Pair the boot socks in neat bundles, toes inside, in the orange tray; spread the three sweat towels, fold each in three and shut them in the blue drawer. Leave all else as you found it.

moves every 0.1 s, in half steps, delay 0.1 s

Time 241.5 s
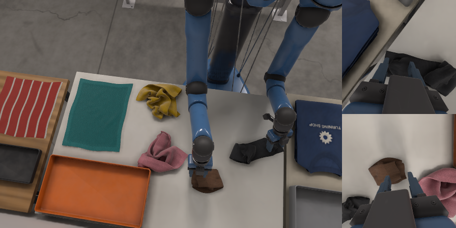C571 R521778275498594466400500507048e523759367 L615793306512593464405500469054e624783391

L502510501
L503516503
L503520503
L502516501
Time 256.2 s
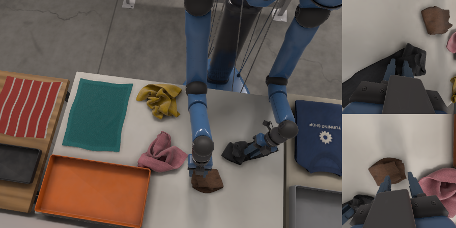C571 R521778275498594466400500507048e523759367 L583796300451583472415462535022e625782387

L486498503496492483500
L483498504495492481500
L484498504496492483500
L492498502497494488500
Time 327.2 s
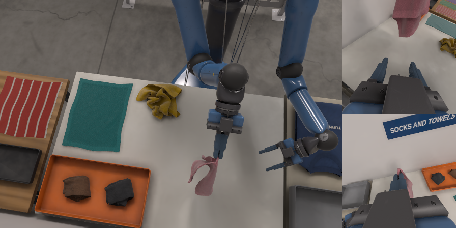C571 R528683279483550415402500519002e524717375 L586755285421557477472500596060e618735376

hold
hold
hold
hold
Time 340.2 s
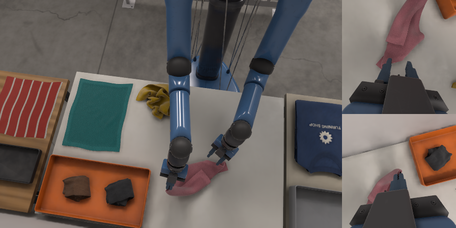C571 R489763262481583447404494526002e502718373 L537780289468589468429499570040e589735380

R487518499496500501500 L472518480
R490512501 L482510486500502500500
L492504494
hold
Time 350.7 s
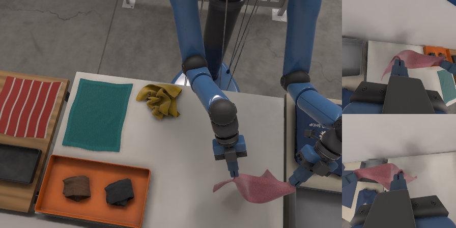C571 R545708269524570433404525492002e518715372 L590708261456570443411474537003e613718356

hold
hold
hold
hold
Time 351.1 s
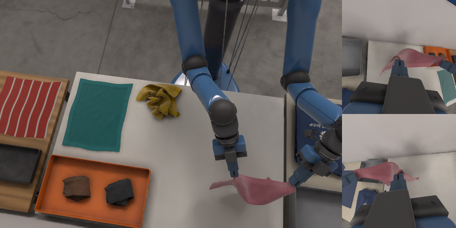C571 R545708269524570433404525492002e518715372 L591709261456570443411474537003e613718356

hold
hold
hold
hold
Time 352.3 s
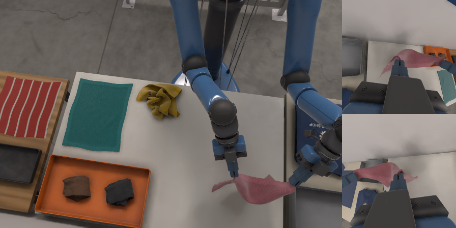C571 R545708269524570433404525492002e518715372 L591709261456570443411474537003e613718356

hold
hold
hold
hold
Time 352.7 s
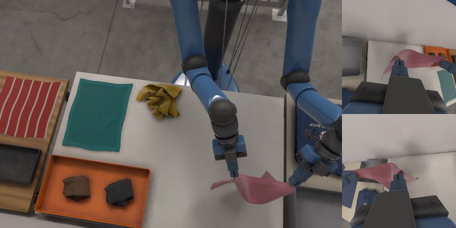C571 R545708269524570433404525492002e518715372 L590709261456570443411474537003e613718356

hold
hold
hold
hold
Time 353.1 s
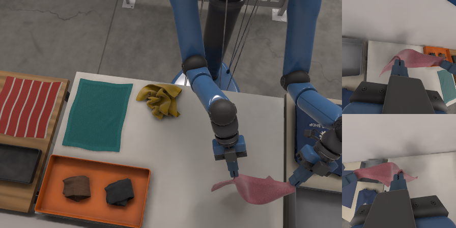C571 R545708269524570433404525492002e518715372 L590709261456570443411474537003e613718356

hold
hold
hold
hold
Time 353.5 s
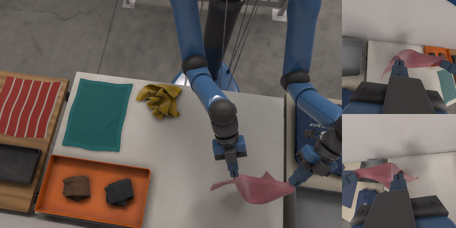C571 R545708269524570433404525492002e518715372 L590709261456570443411474537003e613718356

hold
hold
hold
hold
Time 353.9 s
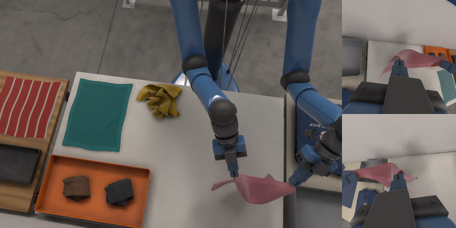C571 R545708269524570433404525492002e518715372 L590709261456570443411474537003e613718356

hold
hold
hold
hold
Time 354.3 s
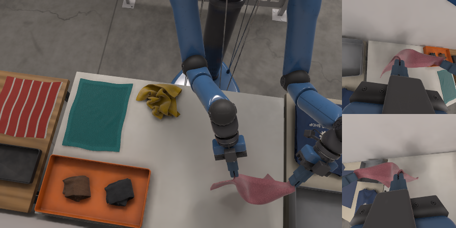C571 R545708269524570433404525492002e518715372 L590709261456570443411474537003e613718356

hold
hold
hold
hold
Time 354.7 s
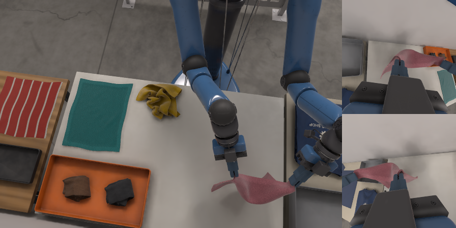C571 R545708269524570433404525492002e518715372 L590709261456570443411474537003e613718356

R500506516 L506506515
R496516534 L514516530
R496524549500498498500 L520524545500502500500
R496530557 L522530554
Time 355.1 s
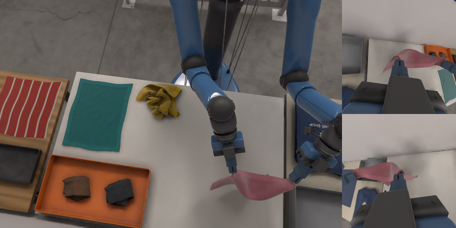C571 R544712275524570433404526491002e517720376 L593712267456570444411474537003e615723361

R497536561500498498500 L521536559500502502500
R499538560501498498500 L519540557
R502542557503498497500 L514542554502502501500
R504546555505498497500 L511546553506504500500
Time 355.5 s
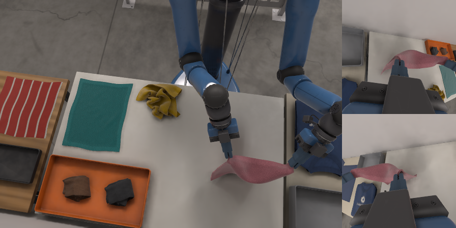C571 R544722290527570434404527491002e515730388 L598722281454570445412472538003e616732372

R505550552505498497500 L511548553506504500500
R505550550505498497500 L511550551506502500500
R505550550505498497500 L510550549506502500500
R507552550505498497500 L509550549504502501500
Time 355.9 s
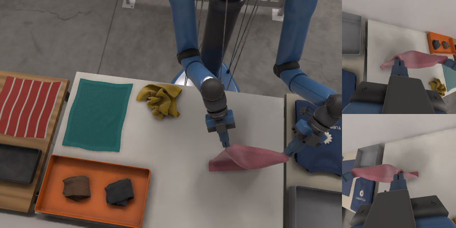C571 R545732300529572437405530491002e513738399 L600732291453572449413470538003e617739383

R507552550505498497500 L509552549504502501500
R507552550503496497500 L509552549506502500500
R507552550505496497500 L509552549507502502500
R507550550505498497500 L509550549507502502500
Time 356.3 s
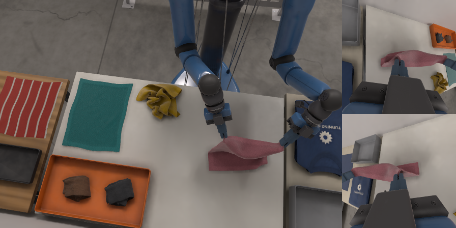C571 R547745313532574440406533490002e511744412 L602745303451574453413467538003e616744395

R507550550507498496500 L510550549506502500500
R507550550507498496500 L509550549508504500500
R507552552507498496500 L509550551509504502500
R507552552507498496500 L509550551509502502500
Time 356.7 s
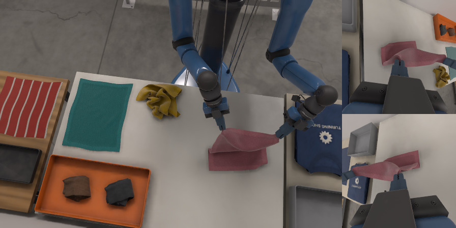C571 R548755322534576444407535491002e508747424 L604755313450576458414464537003e615747407

R507550550507498496500 L509550549509502502500
R507550550509498496500 L509550551509502502500
R507550552509498496500 L509550551509502502500
R507548552507498494500 L509550551509502502500
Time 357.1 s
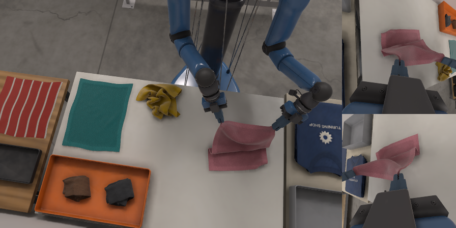C571 R550767334537578450408538492002e505749435 L606767325448577463415461536003e612749417

R508548554507498494500 L507550552509502502500
R508548554507498496500 L508548554508502500500
R508546554509498496500 L508546556510502499500
R508546556511498493500 L510546555513502501500
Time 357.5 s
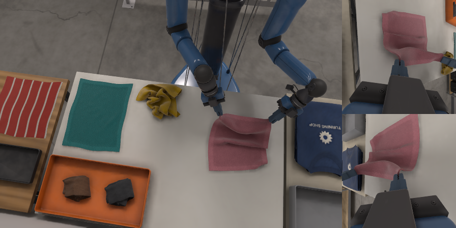C571 R551779347541580456410542493002e502749446 L608779338447580470416457534003e609749427

R508546556513498493500 L510546555513502503500
R509546558513498495500 L509546558515502502500
R509544558513498495500 L509544560515502502500
R509540558513500493500 L508540556513502503500
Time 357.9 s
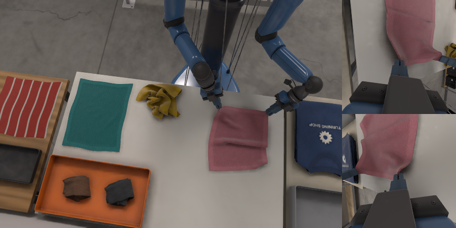C571 R553789360545582464412547497002e498748455 L610789351445581479418452530003e605749433

R508532546511500493500 L508532546511502501500
R506522530507498496500 L504522532508502500500
R502510514 L502510514
R501502504
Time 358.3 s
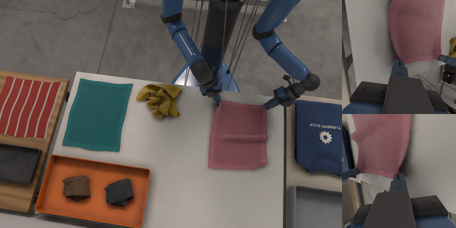C571 R554793366547582468413549498002e496747459 L611793357445582484418451529003e603748435

hold
R500500500 L500500500
hold
R499500502 L500500502500498502500
R498504507 L502504508
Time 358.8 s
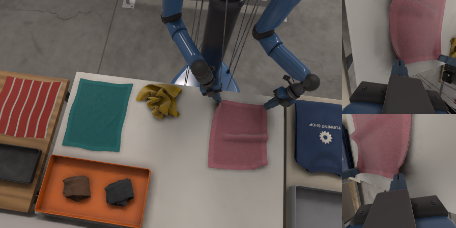C571 R554793366547582468413549498002e496747459 L611793357445582484418451529003e603748435

R495506514 L504506509500500500500
R493510522498502499500 L504504507
R494508524496502499500
R498504515498500500500 L499500502
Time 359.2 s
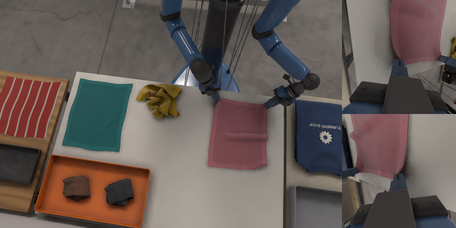C571 R553795370547582466413549498002e494746464 L612794358445582483418450528003e603748436

hold
L500500500
hold
hold
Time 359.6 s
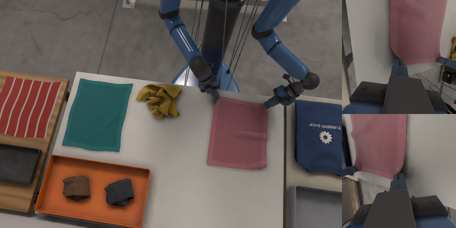C571 R553795371546582466413549498002e494746464 L611794358445582483418450528003e602748436

R499500504504500499500 L502500508506500499500
R500502508510500498500 L506504517511498495500
R501502512514500497500 L510506522516498492500
R502504514515500496500 L511508526520500491500
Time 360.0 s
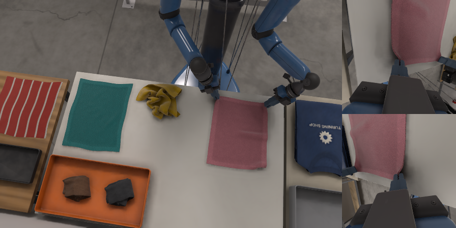C571 R553795372548583471413550501002e494746463 L613795362448585489416452524003e603748437

R501504510514500497500 L510506522519500493500
R500502508510500498500 L506504517513498495500
L504502509
L501500504502500500500
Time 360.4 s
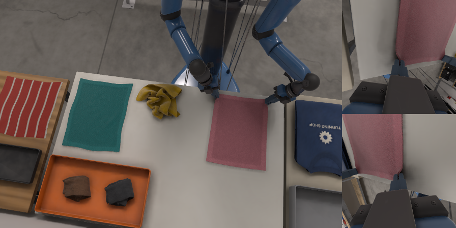C571 R553796374549584477414551504002e495746462 L614796365452588497414453519003e603748436

L500500500502500500500
L500500500
R500500500500502500513 L500500500500500500513
hold
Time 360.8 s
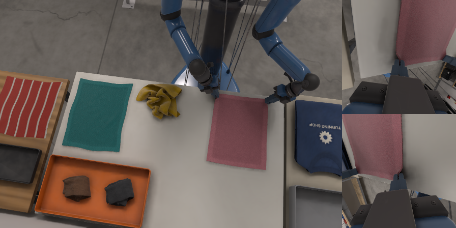C571 R553796374549584477414551505002e495746462 L614796365452588498414453519003e603748436

R500500500500500500500
hold
hold
hold
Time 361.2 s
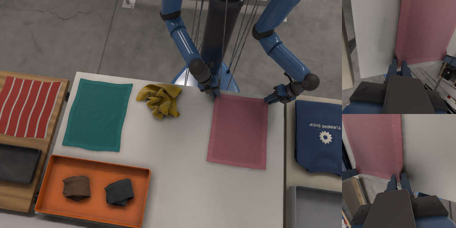C571 R553796374549584477414551505015e495746462 L614796365452588498414453519016e603748436

hold
R496498501 L504498499
R490498502 L510498499
R483498504501500504500 L516498498499500496500
R478496504502502508500 L522496496498498492500
R475488498502504514500 L525488492497498486500
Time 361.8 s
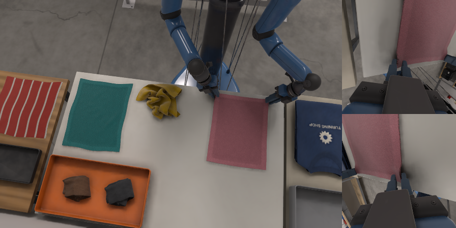C571 R550796375547585477413549505015e496746463 L617796365454589498413455519016e603748435

R476482496503504518500 L522482488493498481500
R485486498502502514500 L513486493
L504494499499500496500
hold
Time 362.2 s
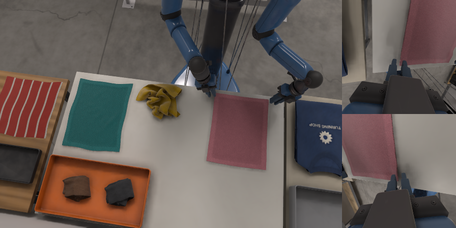C571 R546793374537590477409540507015e495746462 L621793363463593494409464519016e603748435

hold
R500498500
R500488500e501490498 L500490500e500490500
R500474500e501474498 L500474500e500474500
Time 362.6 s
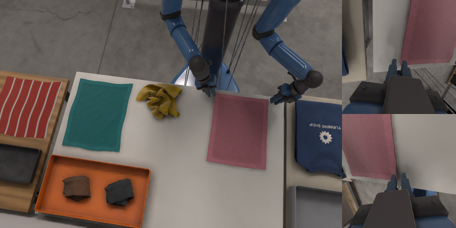C571 R546791374537590478409540507015e496746462 L621791363463593494409464519016e603747436

R500464500e502462500 L500462500e500462500
R500464500e500462500 L500464500e500460500
R500474500e500472500 L500474500e500472500
hold
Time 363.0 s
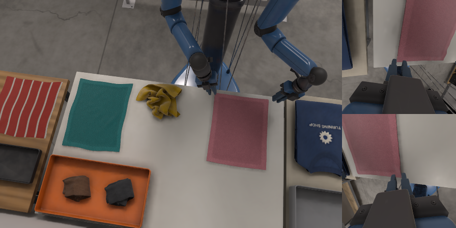C571 R546784374537590477409540507015e496738462 L621784363463593494409464519016e603740435

hold
hold
hold
R496494499500502502526 L493494498499506496526
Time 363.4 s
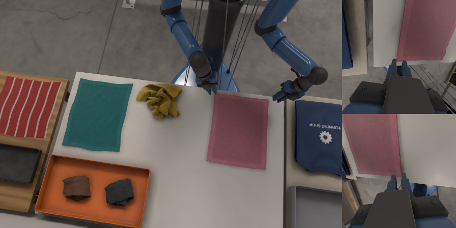C571 R546785374537590478409540507015e496738462 L621785363463593494409464519016e603740435

R489490497501504504500 L484488496498516492500
R482486494501506506500 L476484494497524486500
R478484493501508506500 L471480491496528485500
R475484492501510506500 L468480490496530485500
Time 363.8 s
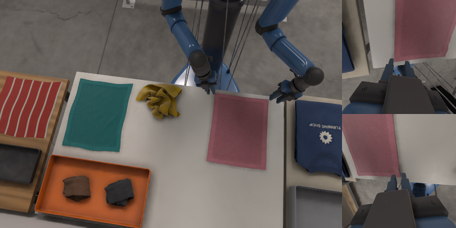C571 R542782373533591477408537512028e496738461 L616781362471596498410473535041e605740436

R475486492502510508500 L466482490496530483500
R476490494502508508500 L466488494496530485500
R474492494502508508500 L464492497497532486500
R472496497504508507500 L461496500498532490500
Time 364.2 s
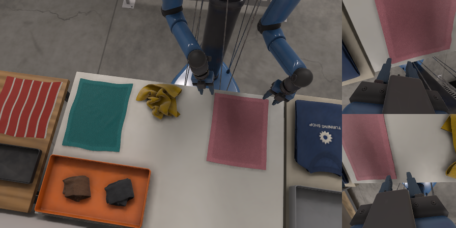C571 R537779372526594476407531519041e497738461 L608778360483599500419486556042e608740437

R474500496503508505500 L459498502497534495500
R472500497501508506500 L459500502497536497500
R472500497501508506500 L457500503498534499500
R470500497501508506500 L455498503498534499500
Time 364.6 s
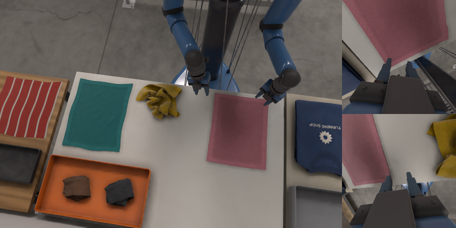C571 R530779371520595477407526526041e498739461 L598778361487599503438490578042e610740437

R470500495501508506500 L453498504497534497500
R470500497503508505500 L452500504497534497500
R470500497503508505500 L452500504498536499500
R468502498501508506500 L450500505498536499500
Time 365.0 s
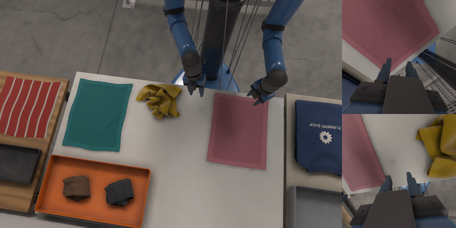C571 R524779370516596477408522532041e500739460 L588778361490599503459493591042e612740435

R468502498501508506500 L448500505498534499500
R468500498501508504500 L446500506498534499500
R467500498501508504500 L444500506495534497500
R467502498503508505500 L442500509497534497500
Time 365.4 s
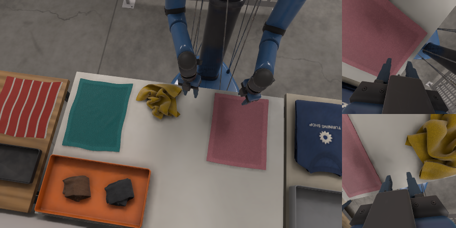C571 R516780369510597478409518538041e501739461 L574778363494600503488497599042e613740431

R467502500503506505500 L442498509498534499500
R465502501501508506500 L440498507498536499500
R465502499501508506500 L438500508498536499500
R465502499501508506500 L436500508498534499500
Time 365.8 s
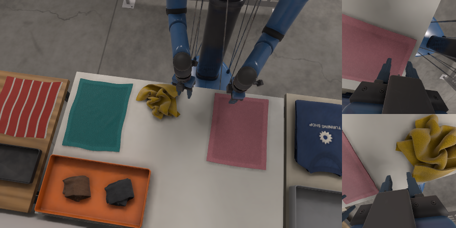C571 R509780369506598479411515543041e503739460 L563778364497600502512498599042e610741425

R463504501501508506500 L435500511497534497500
R463504501503508505500 L433498511497534497500
R463504501503508505500 L434498509498534499500
R471504501501506504500 L448500507498526499500
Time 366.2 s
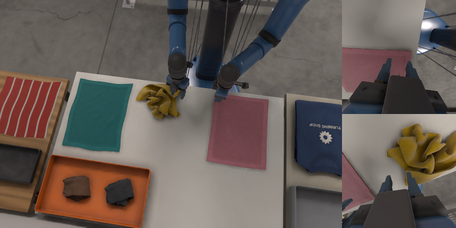C571 R500781369501598481413510549041e504739459 L548778367500600500538500593042e604740419

R480502501501504504500 L465500507498518500500
L482500503500510500500
L496500501
hold
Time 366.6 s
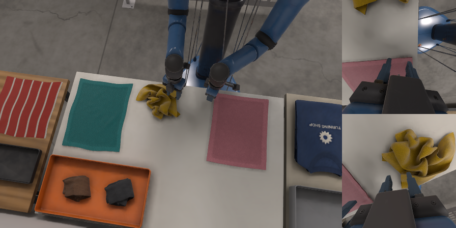C571 R498782370499598481414509550041e505739459 L543778367501600500546500589042e601740417

hold
hold
B500494500
B501483500
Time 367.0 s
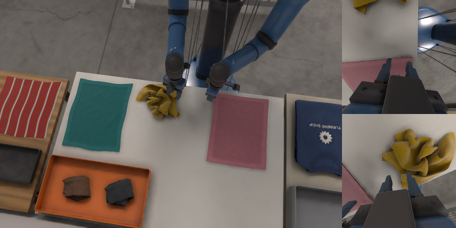C571 R497782370498598481414508550041e504739459 L542778368500600500545500589042e601740418

R496500501 B502471500
B502462500
B503454500
B503450501
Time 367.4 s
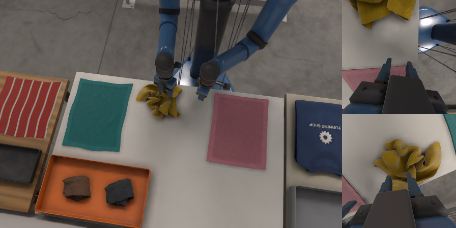C571 R481782371498598481414508550041e488739461 L527778369500600500545500589042e585740419

B503450501
B502453500
B502458500
B502466501
